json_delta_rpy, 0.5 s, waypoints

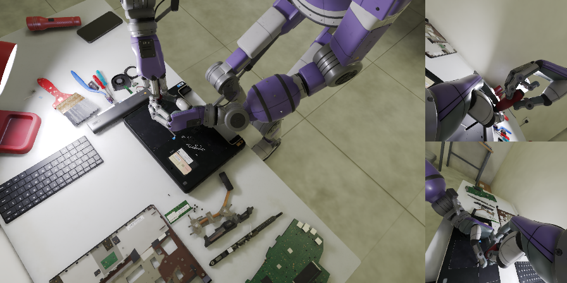R 415 -79 155, 3 3 -100, 46 89 4, 10, tips 21 35 123, 24 60 124, 5 61 123, -10 38 59. L 425 -83 106, 21 -98 -2, -98 -21 -5, 10, tips 16 -30 125, 21 -54 126, 4 -55 125, -10 -35 99. Base. Camera 655 340 788, -35 -30 -89, -76 65 8

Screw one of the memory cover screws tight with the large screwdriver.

{"right": {"position": {"x": 2.0, "y": 0.6, "z": -2.9}, "rotation": {"roll": 0.6, "pitch": 1.9, "yaw": -61.9}, "grip": 0.00, "thumb": {"thumb_x": -0.5, "thumb_y": 32.8, "thumb_z": -16.9}, "index": {"index_x": -3.6, "index_y": -16.4, "index_z": -7.0}, "middle": {"middle_x": 0.2, "middle_y": -16.7, "middle_z": -8.2}, "ring": {"ring_x": 0.0, "ring_y": 0.0, "ring_z": 0.1}}, "left": {"position": {"x": -0.4, "y": 0.4, "z": 0.1}, "rotation": {"roll": -0.1, "pitch": 0.0, "yaw": 0.1}, "thumb": {"thumb_x": 0.3, "thumb_y": -0.3, "thumb_z": -0.1}, "index": {"index_x": 0.0, "index_y": 0.1, "index_z": 0.0}, "middle": {"middle_x": 0.0, "middle_y": -0.1, "middle_z": 0.0}, "ring": {"ring_x": 0.0, "ring_y": -0.1, "ring_z": 0.0}}, "base": {"forward": 0.0, "left": -0.6, "turn_left": 0.0}}
